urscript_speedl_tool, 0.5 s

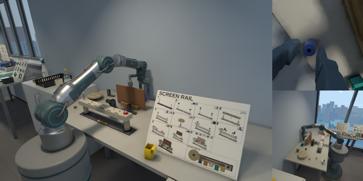R 16 533 1362, 0 100 0, -100 0 -9, 39. Base. Camera 588, -2 34 94, 100 7 0

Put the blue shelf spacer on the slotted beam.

speedl(in_tool([0.001, -0.007, 0.035, 0.00, 0.00, 0.00]), a=5)
rq_move(145)
set_base([0.000, 0.000, 0.000])
